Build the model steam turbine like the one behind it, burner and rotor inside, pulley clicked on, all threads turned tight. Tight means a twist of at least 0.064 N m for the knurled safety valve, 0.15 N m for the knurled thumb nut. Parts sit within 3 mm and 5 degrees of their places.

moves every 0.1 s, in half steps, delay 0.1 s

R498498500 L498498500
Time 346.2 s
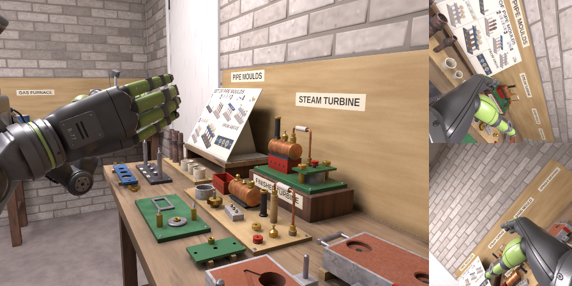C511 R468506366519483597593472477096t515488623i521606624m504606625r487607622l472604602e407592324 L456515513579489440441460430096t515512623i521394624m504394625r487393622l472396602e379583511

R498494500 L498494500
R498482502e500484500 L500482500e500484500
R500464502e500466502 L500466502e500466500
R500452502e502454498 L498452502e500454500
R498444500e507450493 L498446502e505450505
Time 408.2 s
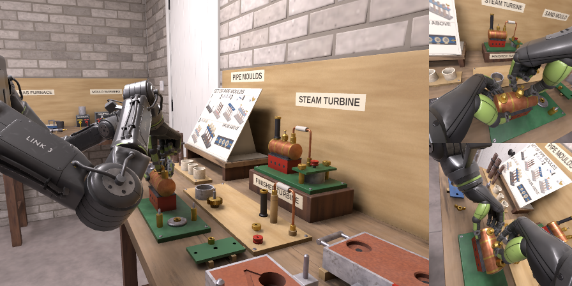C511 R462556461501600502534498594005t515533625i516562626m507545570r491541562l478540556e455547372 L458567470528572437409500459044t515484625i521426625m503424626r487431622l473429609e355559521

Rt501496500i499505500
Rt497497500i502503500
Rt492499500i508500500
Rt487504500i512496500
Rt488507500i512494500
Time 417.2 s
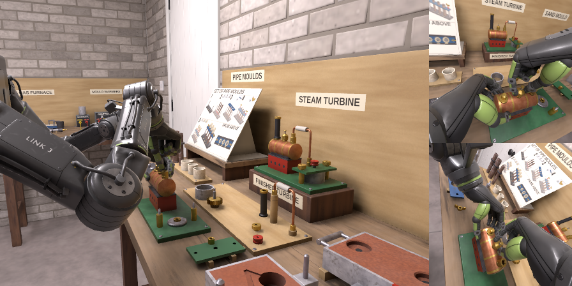C511 R461556462501600502534498594000t505537624i525557625m507545570r491541562l478540556e455547372 L458567470528573437409500459044t516484624i521426625m504424626r488430622l473429609e355559521

Rt510507498i495494498
Rt510508497i495493497
Rt510509497i495493497
Rt509510497i496492497
hold
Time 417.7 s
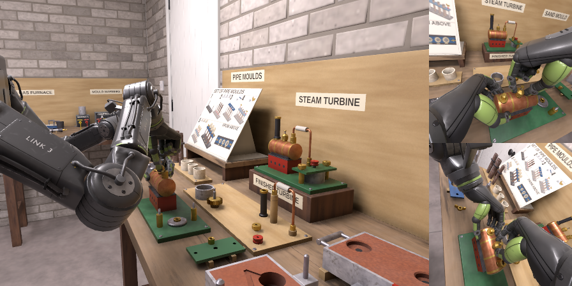C511 R462556462501600502534498594004t512533625i519561626m507545570r491541562l478540556e455547372 L458567470528573437409500459044t516484624i521426625m504424626r488430622l473429609e355559521

Rt503500500i498501500
Rt501497500i499504500
Rt501496500i499505500
Rt497497500i502503500
Rt492500499i508500500
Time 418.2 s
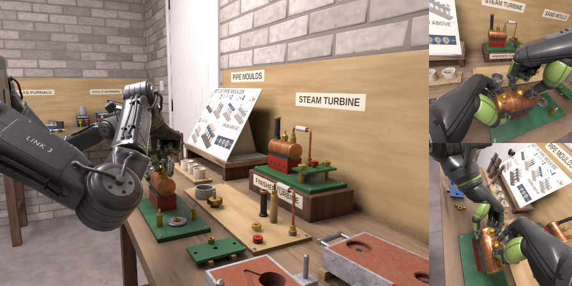C511 R462556462501600502534498594009t516530625i515565626m507545570r491541562l478540556e455547372 L458567470528573437409500459044t516484624i521426625m504424626r488430622l473429609e355559521

Rt487504500i512496500
Rt488506500i512494500
Rt494507500i506493500
Rt501509499i499492499
Rt507510499i495490498
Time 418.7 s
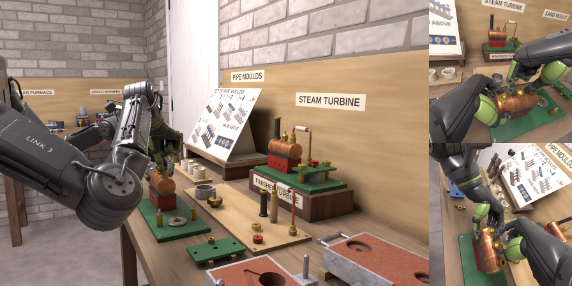C511 R461556462501600502534498594003t502534625i529560626m507545570r491541562l478540556e455547372 L458567470528573437409500459044t516484624i521426625m504424626r488430622l473429609e355559521

Rt508509498i495491497
Rt509506499i496494498
hold
Rt509505499i495495498
Rt510506498i495495497
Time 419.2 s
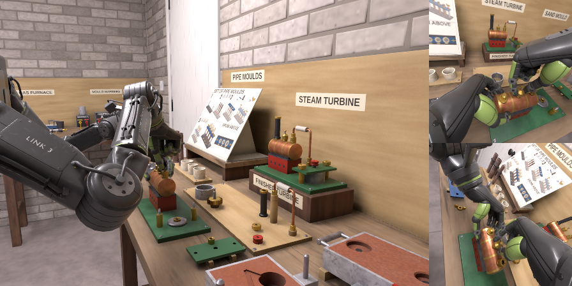C511 R462556462501600502534498594000t505537625i525557626m507545570r491541562l478540556e455547372 L458567470528573437409500459044t516484624i521426625m504424626r488430622l473429609e355559521

Rt510507498i495494497
Rt510508497i495493497
Rt509509497i496492497
Rt508510497i497491497
Ri499491497
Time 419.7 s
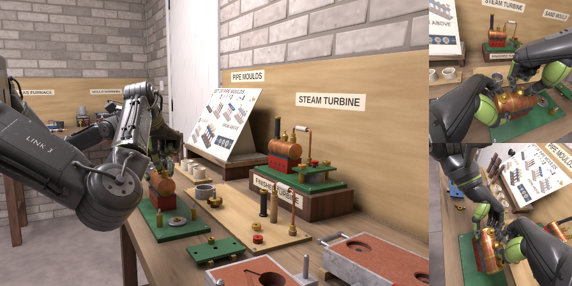C511 R462556462501600502534498594005t513533625i517561626m507545570r491541562l478540556e455548372 L458567470528572437409500459044t516484624i521426625m504424626r488430622l473429609e355559521

Rt503498500i499503500
Rt502496499i499505500
Rt500496499i501505500
R498498498t494498500i505502500 Lt500486498
Rt488502500i510498500
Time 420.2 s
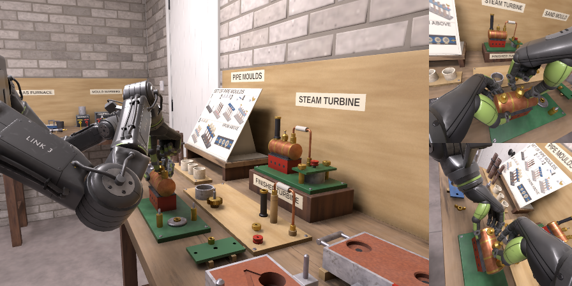C511 R461556462501600502534498594010t516530624i516565626m507545570r491541562l478540556e455547372 L458567470528573437409500459044t516484624i521426625m504424626r488430622l473429609e355559521

Rt486506500i512494500
Rt491508500i509493500
Rt499508500i502493499
Rt506510499i497491498
Rt508510498i494490497
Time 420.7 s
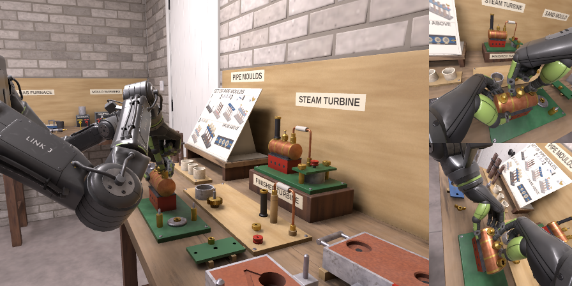C511 R461556462501600502534498594000t503537625i528558625m507545570r491541562l478540556e455548372 L458567470528572437409500459044t516484624i521426625m504424626r488430622l473429609e355559521

Rt509506499i496494498
Ri496494498
Rt509505499i496494498
Rt509506498i495494497
Rt510506498i495494497
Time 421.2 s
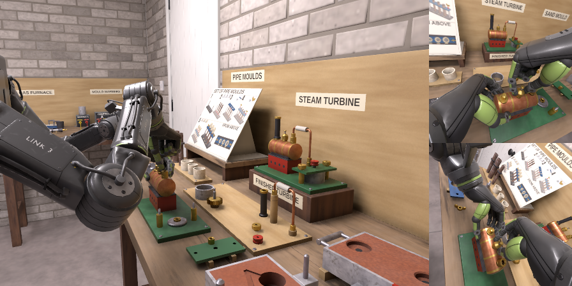C511 R462556462501600502534498594000t505537624i525558626m507545570r491541562l478540556e455548372 L458567470528572437409500459044t516484624i521426625m504424626r488430622l473429609e355559521

Rt511507497i495493497
Ri495492497
Rt509509497
Rt508510497i498491497
Rt503500500i498501500
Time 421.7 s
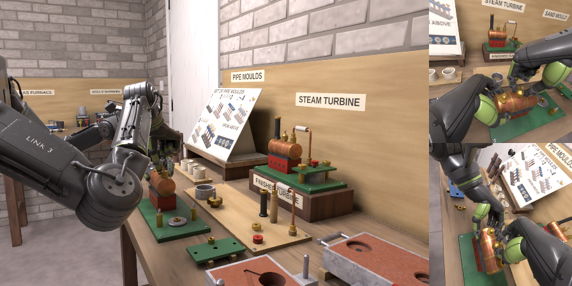C511 R461556462501600502534498594005t513533624i517561626m507545570r491541562l478540556e455548372 L458567470528572437409500459044t516484624i521426625m504424626r488430622l473429609e355559521

Rt502496500i498504500
Ri500505500
Rt497497500i504503500
Rt490501500i509500500
Rt486505500i512496500
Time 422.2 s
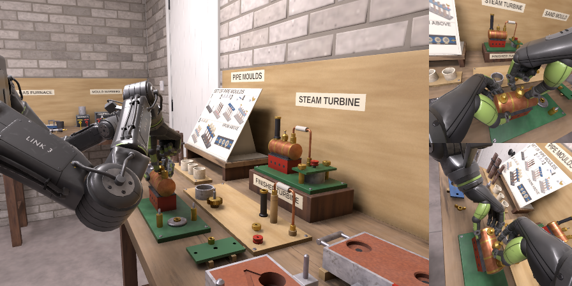C511 R461556462501600502534498594011t516529625i516566626m507545570r491541562l478540556e455548372 L458567470528573437409500459044t516484624i521426625m504424626r488430622l473429609e355559521

Rt488507500i511494500 Li500507499r500502499
Rt496508499i505493499
Rt503509499i498491498
Rt508510499i494489498
Rt509506500i495493499
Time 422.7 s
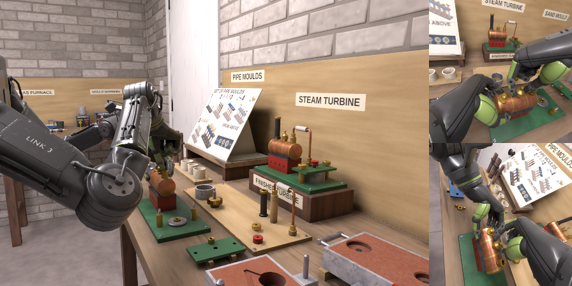C511 R462556462501600502534498594000t503538624i529557625m507545570r491541562l478540556e455548372 L458567470528572437409500459044t516484624i521426625m504425626r488431622l473429609e355559521

Ri496494498
Rt509506499
Rt509506498i496494497
Rt510506498i495494497
Rt510507497i494494497
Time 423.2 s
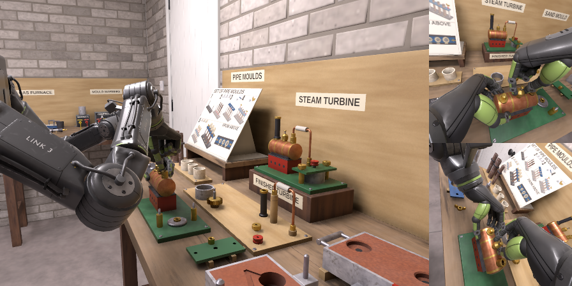C511 R462556462501600502534498594000t506537625i525558626m507545570r491541562l478540556e455547372 L458567470528572437409500459044t516484624i521426625m504425626r488431621l473429609e355559521

Rt511508497i495493497
Rt510509497i496492497
Rt509510497
Rt505500500i498500500
Rt503497500i498503500
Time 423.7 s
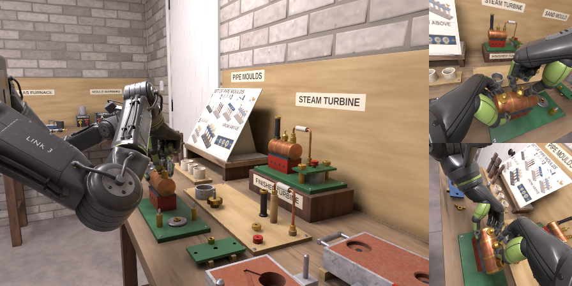C511 R462556461501600502534498594005t513533625i517562626m507545570r491541562l478540556e455548372 L458567470528572437409500459044t515484624i521426625m504425625r488431621l473429609e355559521

Rt502496500i498504500
Rt499497500i501503500
Rt493499500i507501500
Rt488503500i512497500
Rt487506500i512494500
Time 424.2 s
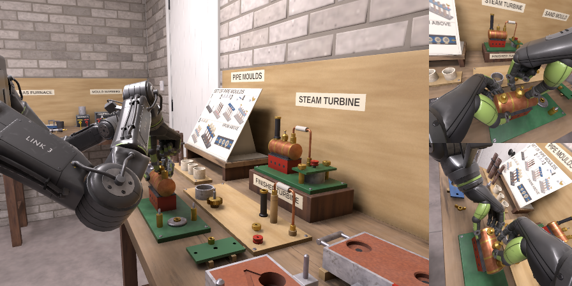C511 R461556462501600502534498594011t514529625i518566626m507545570r491541562l478540556e455548372 L458567470528572437409500459044t516484624i521426625m504425625r488431621l473429609e355559521

Rt492508499i507493499
Rt500509499i501492499
Rt507510499i496491498
Rt508509499i494490498
Rt509505499i496494498
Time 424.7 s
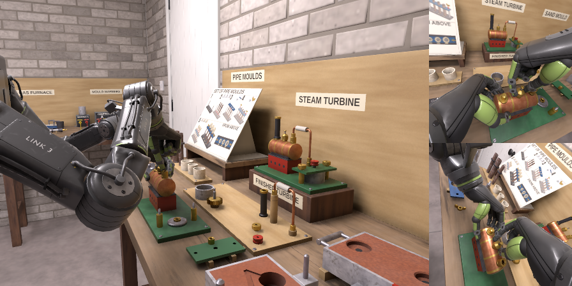C511 R461556462501600502534498594000t503538624i528556625m507545570r491541562l478540556e455548372 L458567470528572437409500459044t516484624i521426625m504425625r488431621l473429609e355559521

Ri496494498
Rt509505499i496495497 Lr500501500
Rt509506498i495494497
Rt510507498i495494497
Rt510508497i495493497
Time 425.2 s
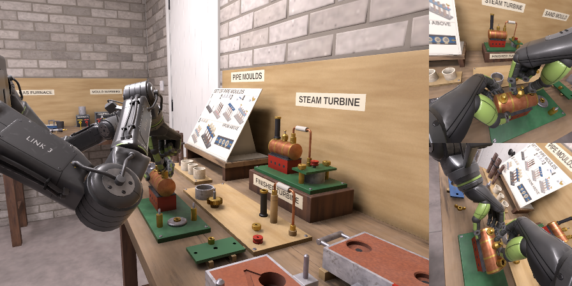C511 R461556462501600502534498594002t508535625i523559626m507545570r491541562l478540556e455548372 L458567470528572437409500459044t515484624i521426625m504425625r487431622l473429609e355559521

Rt509509497i495492497
Rt508510497
Rt507510497
Rt503499500i499502500
R498496498t501496499i499505500
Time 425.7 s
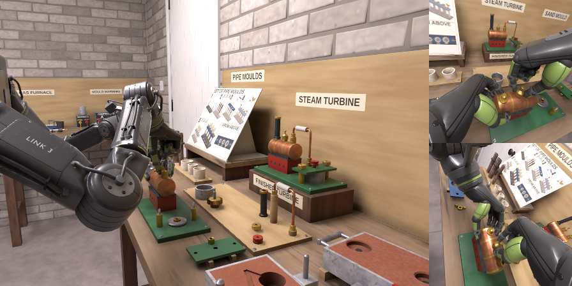C511 R462556462501600502534498594005t516533625i516561626m507545570r491541562l478540556e455548372 L458567470528572437409500459044t515484624i521426625m504425625r487431622l473429609e355559521

Rt500496499i500505500
Rt495497500i505503500
Rt489501500i510499500
Rt486505500i512495500
Rt490508500i510493500
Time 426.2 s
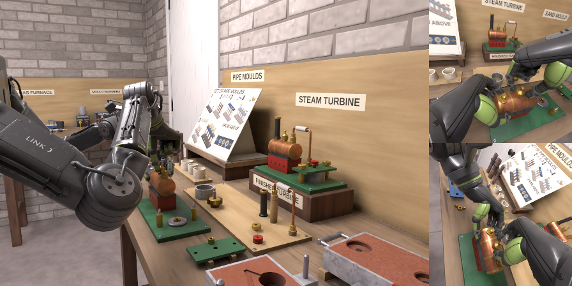C511 R462556462501600502534498594010t509530624i523565626m507545570r491541562l478540556e455548372 L458567470528572437409500459044t515484624i521426625m504425625r487431622l473429609e355559521

Rt497508500i503492499
Rt504509499i497491498
Rt508510498i494490497
Rt509506499i496493498
Ri496494498
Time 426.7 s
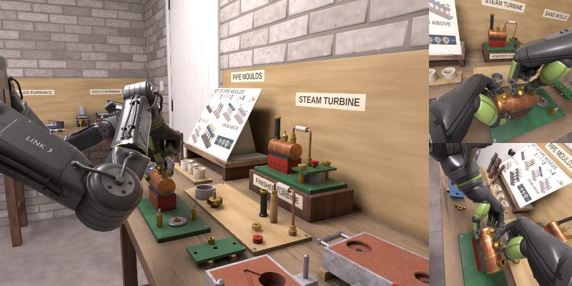C511 R462556462501600502534498594000t504539624i527557625m507545570r491541562l478540556e455548372 L458567470528572437409500459044t515484624i521426625m504425625r487431622l473429609e355559521

Rt509505499
Rt509506499i495494498
R498498498t510506498i495494497
Rt510507498i495493497
Rt510508497i495492497
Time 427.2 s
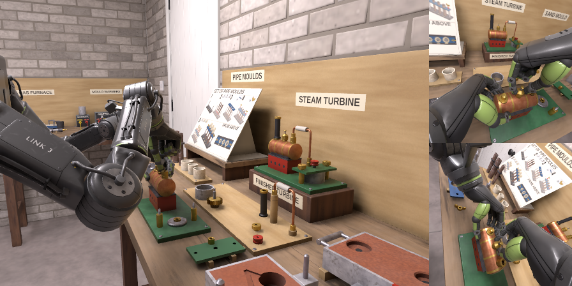C511 R462556462501600502534498594002t508535625i522560626m507545570r491541562l478540556e455548372 L458567470528572437409500459044t515484624i521426625m504425625r487431622l473429609e355559521

Rt509509497
Rt508510497i497491497
Rt504500500i498501500
Rt503497500i499504500
Rt501496500i499505500
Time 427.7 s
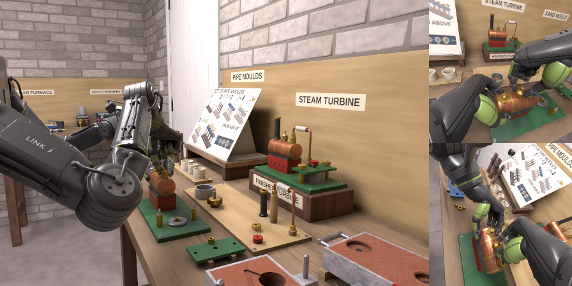C511 R462556462501600502534498594006t515533625i515562626m507545570r491541562l478540556e455548372 L458567470528572437409500459044t515484624i521426625m504425625r487431622l473429609e355559521

Rt497497499i502503499
Rt491500500i508500500
Rt487504500i512496500
Rt488507500i512494500
Rt494507499i506493499
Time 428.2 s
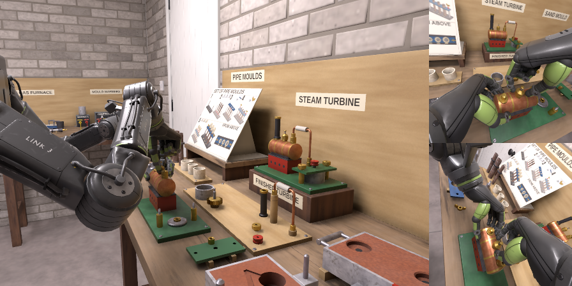C511 R462556462501600502534498594010t508530625i523565626m507545570r491541562l478540556e455548372 L458567470528572437409500459044t515484624i521426625m504425625r487431622l473429609e355559521

Rt502509499i500492499
Rt507510499i495490498
Rt508509499i494491498
Rt508505499i495494498
Rt509505499
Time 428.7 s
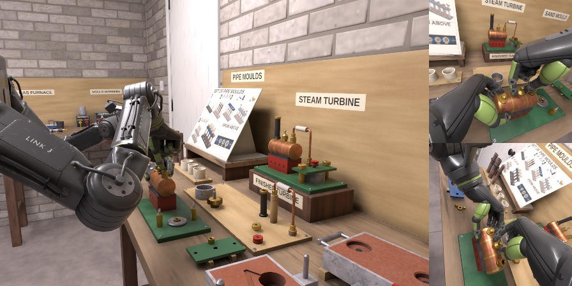C511 R462556462501600502534498594000t504538624i527557625m507545570r491541562l478540556e455548372 L458567470528572437409500459044t515484624i521426625m504425625r487431622l473429609e355559521

Ri496494497
Rt510506498i496494497
Rt510507498i495494497
Rt510508497i495493497
Rt510509497i495492497
